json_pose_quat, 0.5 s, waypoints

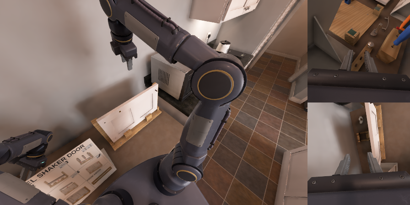R 489 -141 1362, 36 -5 -93, -93 -14 -35, 42. L 397 514 942, -54 61 -58, 70 71 10, 27. Base. Head -29 49. Camera 42 -36 1597, 58 -32 -75, -48 -88 0
{"right": {"position": [0.489, -0.141, 1.362], "rotation": [0.103, -0.738, 0.649, -0.152], "gripper": 0.042}, "left": {"position": [0.397, 0.514, 0.942], "rotation": [0.407, -0.314, -0.831, -0.213], "gripper": 0.027}, "base": [0.000, 0.000, 0.000], "head": [-0.500, 0.850]}

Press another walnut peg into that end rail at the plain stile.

{"left": {"position": [0.392, 0.535, 0.866], "rotation": [0.456, -0.330, -0.805, -0.188]}, "head": [-0.500, 0.849]}
